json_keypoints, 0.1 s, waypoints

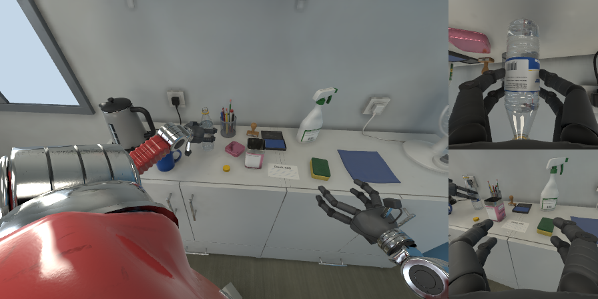R 529 76 145, 47 86 -21, 88 -48 -1, 100, tips 18 -58 147, 18 58 147, -18 58 147, -18 -58 147. L 436 610 103, 80 34 -50, -39 92 0, 49, tips 19 31 146, 18 -35 146, -18 -35 146, -18 32 146. Camera 73 63 598, 48 55 -68, 76 -65 0
{"right": {"points": [473.1, -26.8, 170.4, 476.4, 104.9, 145.4, 581.7, 47.7, 144.8], "thumb": [18.4, -58.0, 146.6], "index": [18.4, 57.8, 146.8], "middle": [-18.4, 58.4, 146.6], "ring": [-18.4, -57.6, 146.5]}, "left": {"points": [340.3, 568.8, 162.5, 422.4, 641.6, 102.9, 449.5, 578.0, 102.7], "thumb": [18.6, 30.6, 145.8], "index": [18.4, -34.6, 146.2], "middle": [-18.4, -35.2, 146.1], "ring": [-18.4, 31.8, 146.0]}}

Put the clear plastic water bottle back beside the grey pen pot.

{"right": {"points": [473.4, -27.7, 169.7, 475.8, 104.3, 145.4, 581.9, 47.4, 144.8], "thumb": [18.4, -58.4, 146.6], "index": [18.4, 58.6, 146.7], "middle": [-18.4, 59.3, 146.6], "ring": [-18.4, -58.0, 146.5]}, "left": {"points": [340.2, 569.1, 162.9, 422.0, 642.7, 103.3, 449.9, 577.5, 103.1], "thumb": [18.6, 31.4, 145.8], "index": [18.4, -36.5, 146.0], "middle": [-18.4, -36.8, 146.1], "ring": [-18.4, 33.1, 146.2]}}
